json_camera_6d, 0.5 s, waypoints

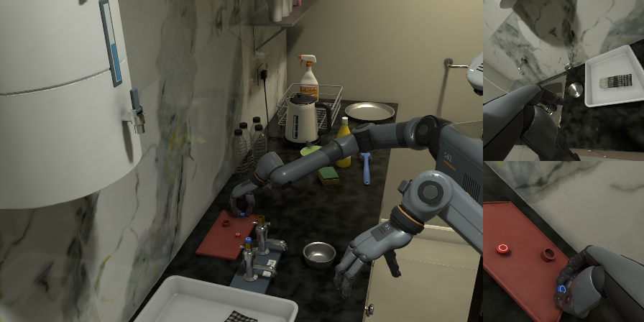R 5 188 1837, 5 89 46, -99 -3 15, 10, tips 17 34 123, 25 61 124, 6 61 124, -13 40 64. L 255 232 1021, 5 89 46, 98 -13 14, 96, tips 17 13 122, 29 -106 123, 6 -107 125, -18 -107 121. Base. Camera 1895, -5 -89 -46
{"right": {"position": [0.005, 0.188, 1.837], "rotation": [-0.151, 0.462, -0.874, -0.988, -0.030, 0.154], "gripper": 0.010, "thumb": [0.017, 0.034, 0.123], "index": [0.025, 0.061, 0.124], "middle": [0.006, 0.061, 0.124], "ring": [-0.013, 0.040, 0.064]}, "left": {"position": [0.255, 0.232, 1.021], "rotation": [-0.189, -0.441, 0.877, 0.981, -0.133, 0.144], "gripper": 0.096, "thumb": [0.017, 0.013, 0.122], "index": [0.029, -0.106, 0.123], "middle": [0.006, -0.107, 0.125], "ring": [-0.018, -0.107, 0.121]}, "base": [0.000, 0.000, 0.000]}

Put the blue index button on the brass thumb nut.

{"right": {"position": [0.017, 0.166, 1.773], "rotation": [-0.145, 0.456, -0.878, -0.988, -0.024, 0.150], "gripper": 0.000, "thumb": [0.018, 0.041, 0.120], "index": [0.025, 0.057, 0.123], "middle": [0.006, 0.058, 0.122], "ring": [-0.013, 0.040, 0.059]}, "left": {"position": [0.254, 0.232, 1.022], "rotation": [-0.188, -0.441, 0.877, 0.981, -0.133, 0.144], "gripper": 0.096, "thumb": [0.017, 0.013, 0.122], "index": [0.029, -0.106, 0.123], "middle": [0.006, -0.107, 0.125], "ring": [-0.018, -0.107, 0.121]}, "base": [0.000, 0.000, 0.000]}
